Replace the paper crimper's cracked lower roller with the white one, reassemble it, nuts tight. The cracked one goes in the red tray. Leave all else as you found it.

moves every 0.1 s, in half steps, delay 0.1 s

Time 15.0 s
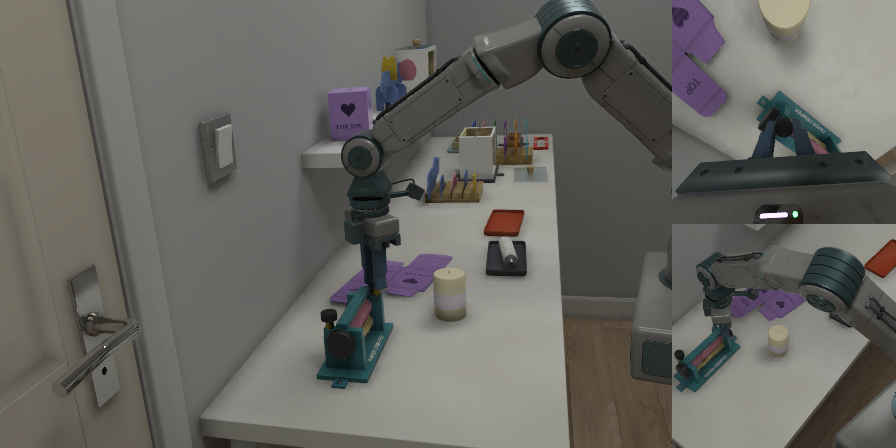C517 R508608521500600500554500416024e582508498

R500500500502384501500
R500500500502384501500
R500500500502384501500
R500500500502384501500
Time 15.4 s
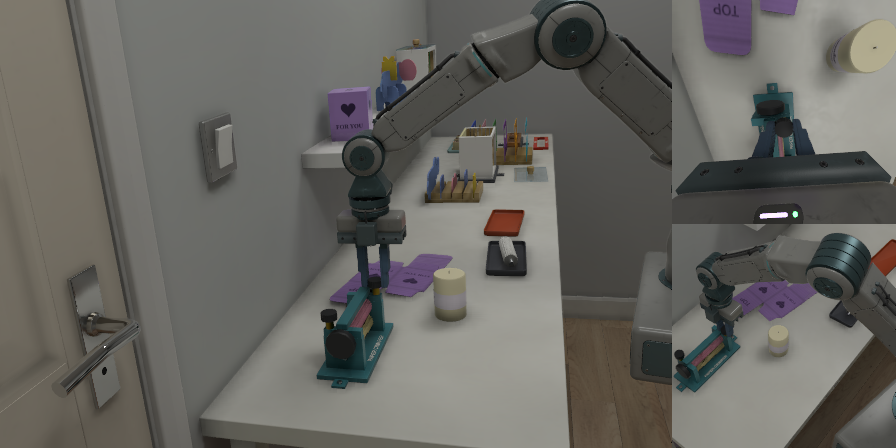C517 R508608520500600500598500483024e583506505

R499500502502384501500
R499500502502384501500
R499500502502384501500
R497500501501384503500
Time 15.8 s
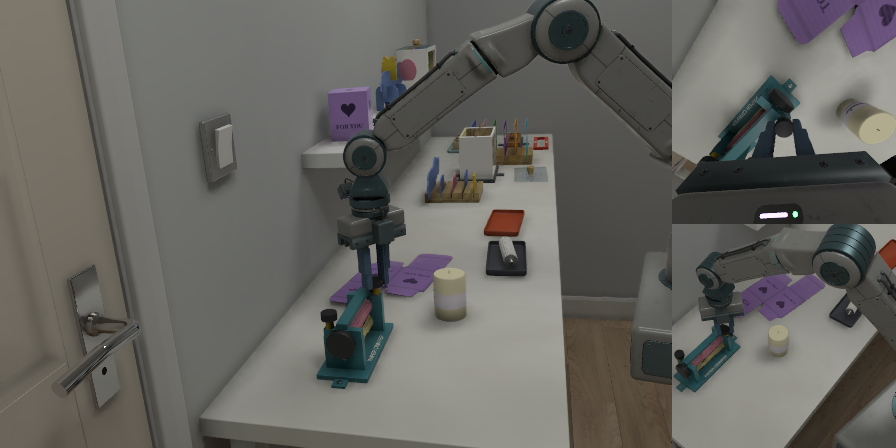C517 R508608520501600500579500561024e583505512

R498500499501384503500
R498500499501384503500
R498500499501384503500
R498500499501384503500
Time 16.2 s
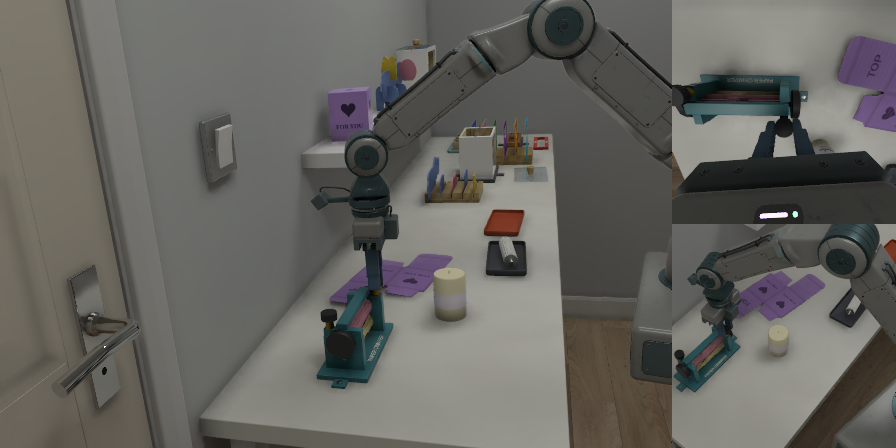C517 R508608520501600500509500600024e584505519

R498500499501384503500
R498502499501384503500
R498502499501382503500
R498502499501382503500
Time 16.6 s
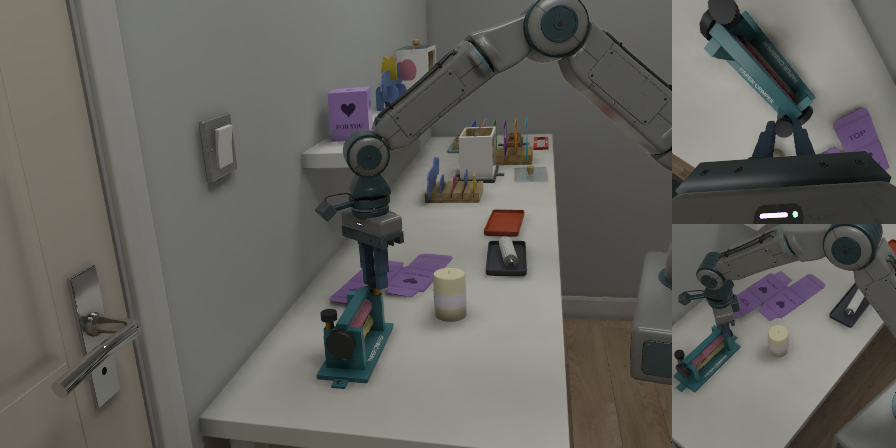C517 R508608520501600500432501574024e584505526

R498502499501384503500
R498502499499384502500
R498502499499384502500
R498502499499384502500
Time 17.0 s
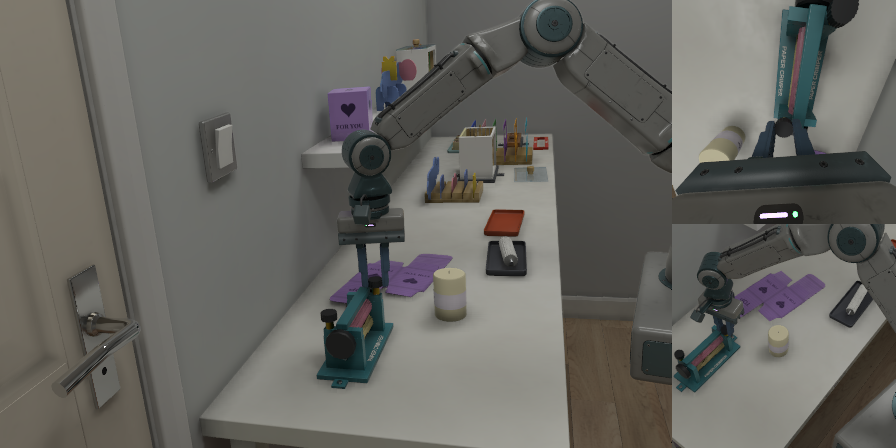C517 R508608520501600500400501499024e584507533

R498502499499384502500
R498502499500384500500
R498502499500384500500
R498502499500388500500
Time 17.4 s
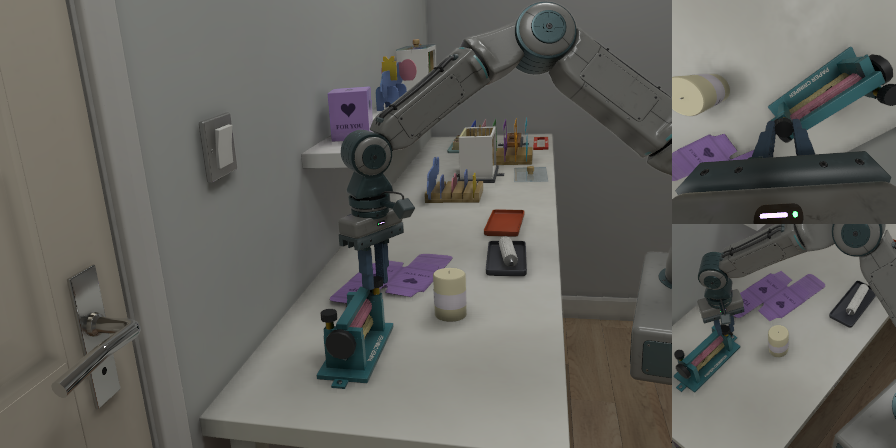C517 R508608520500600500433500426024e584510540

R498502499500406500500
R498502499500432500500
R500502500500462500500
hold
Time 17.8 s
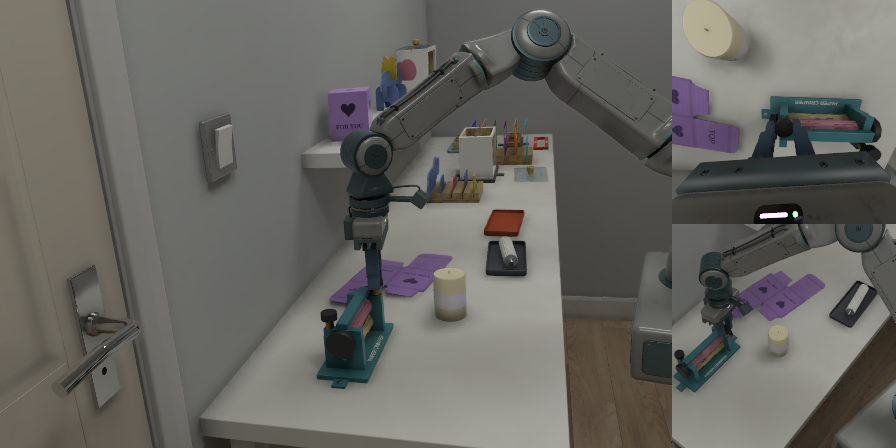C517 R507608520500600500486500401024e584513546

hold
hold
R498502499500506500511
R498502499500512500500
R500502500500530500500
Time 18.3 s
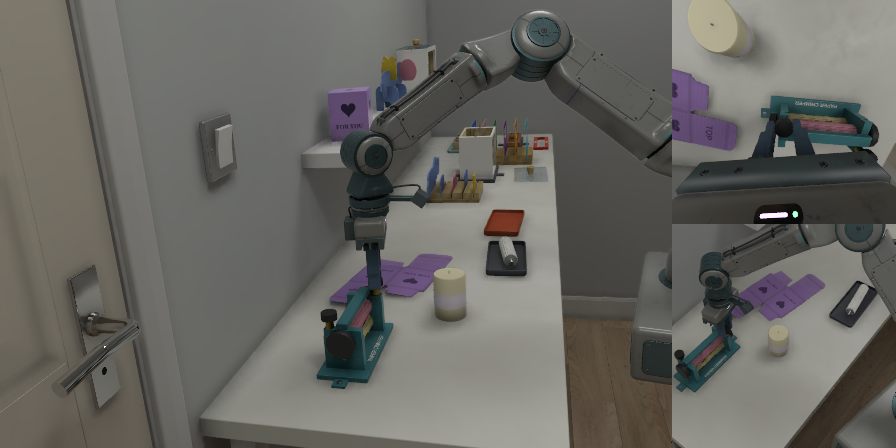C517 R507608520500600500488500401033e584513546

R502500501500550500500
R502498501500578500500
R500500500499600502500
R500500500499612502500
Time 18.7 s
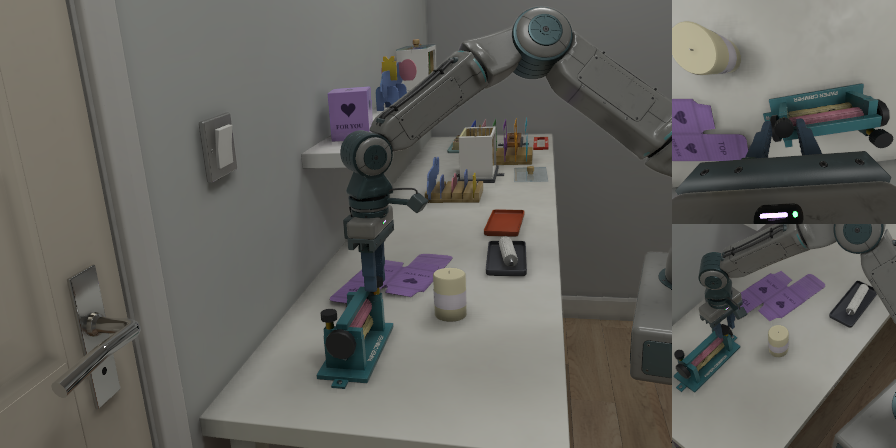C517 R507608520500600500455500411035e584512543

R501500498500614500500
R500500500500614500500
R500500500500614500500
R502498501500614500500
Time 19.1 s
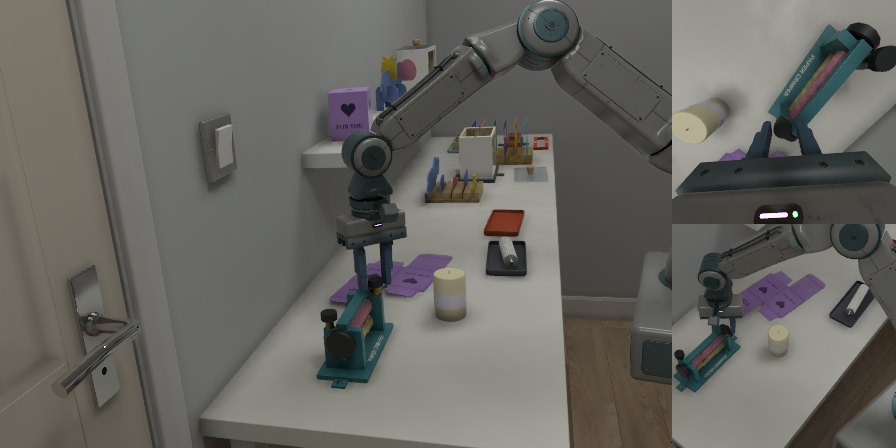C517 R507608520500600500405500470035e584508536

R500498500497614501500
R500500500497614501500
R502500501500614500500
R500500500500612500500
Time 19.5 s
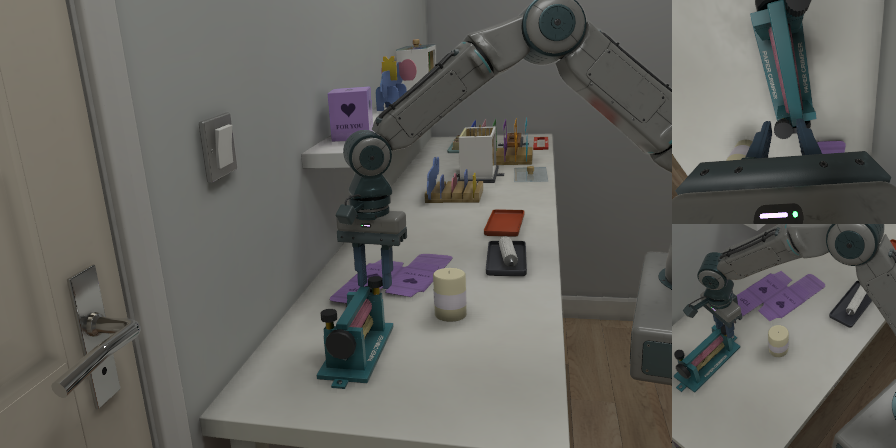C517 R507608520499600500413500549035e584506529

R500500500500612500500
R499500502498614499500
R500500500498614499500
R500500500500614500500
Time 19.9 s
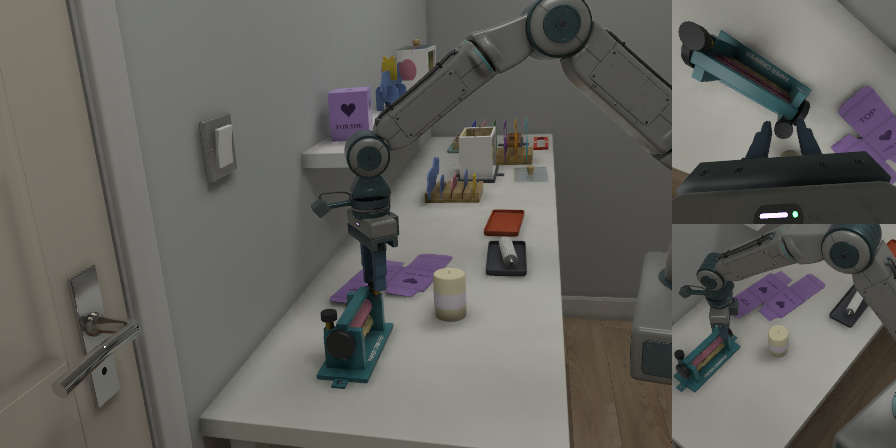C517 R507608520500600500475500597035e584505522

R502500501500614500500
R502498501499614502500
R500500500499614502500
R500500500498614499500
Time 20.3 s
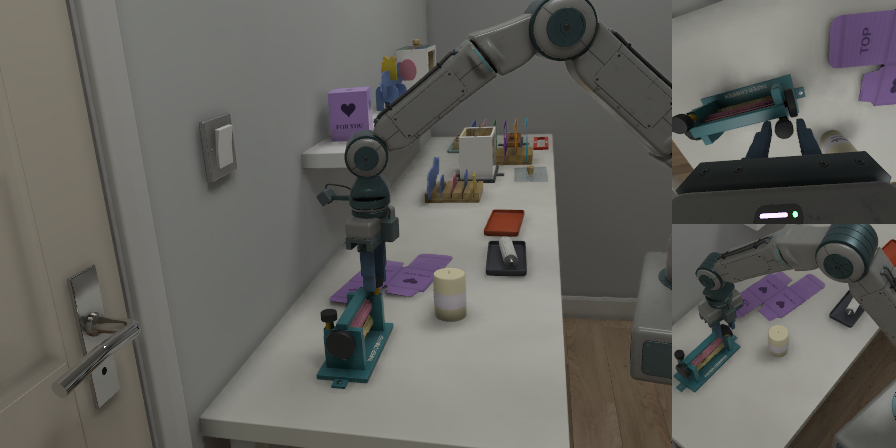C517 R507608521500600500554500584035e584504515

R500500500498614499500
R500500500500614500500
R502500501500614500500
R500500500500612500500
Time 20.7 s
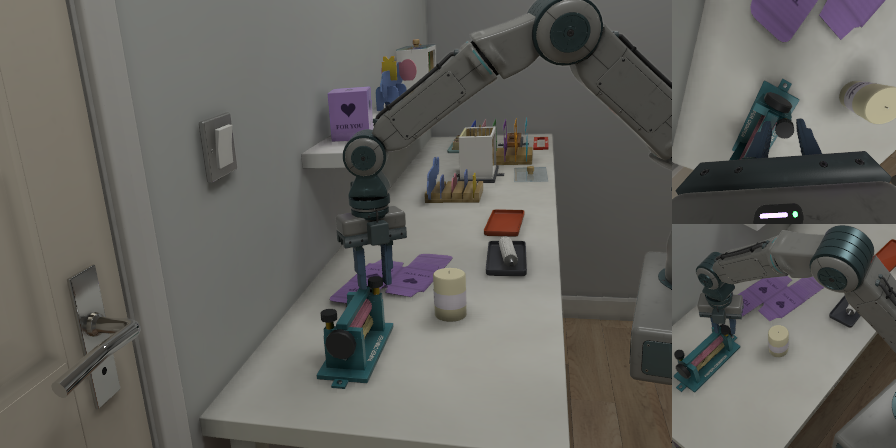C517 R507608521500600500598500519035e583505508

R500500500500612500500
R500500500499614502500
R500500500499614502500
R502500501498614499500
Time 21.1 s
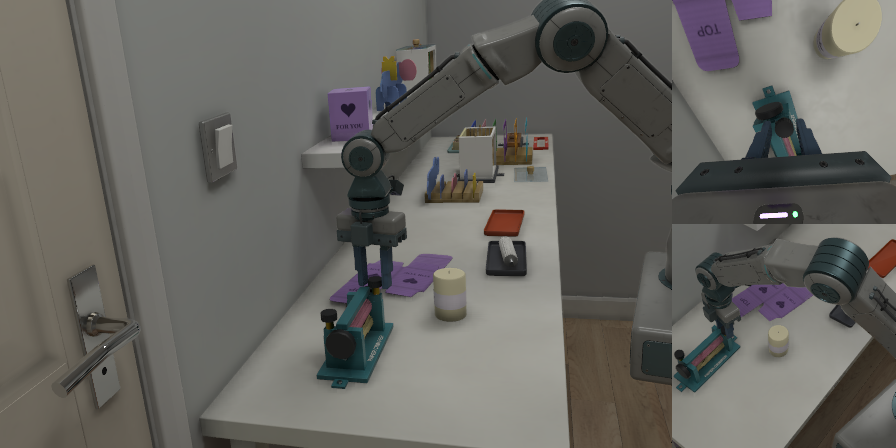C517 R507608520500600500581500442035e582506501

R502500501498610499500
R500500500500592500500
R500500500500568500465
R500500500500540500500
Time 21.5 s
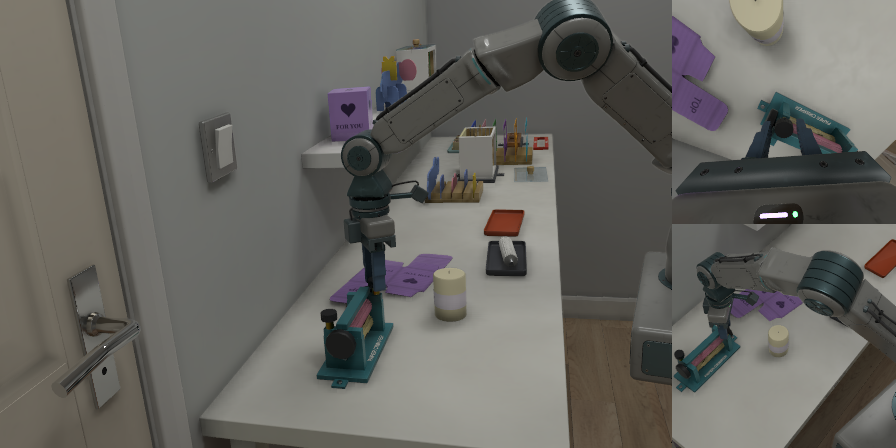C517 R508608521500600500519500402035e582508495

R500500500500518500500
R500500500500490500500
R500500500500462500500
R500500500500426500500
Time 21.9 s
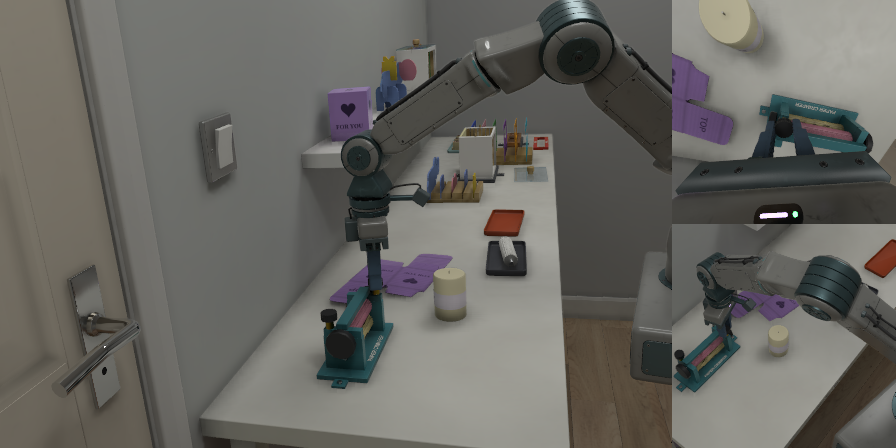C517 R508608521500600500504500400024e581509494

R500500500502400501500
R500500500502388501500
R500500500502384501500
R500500500502384501500
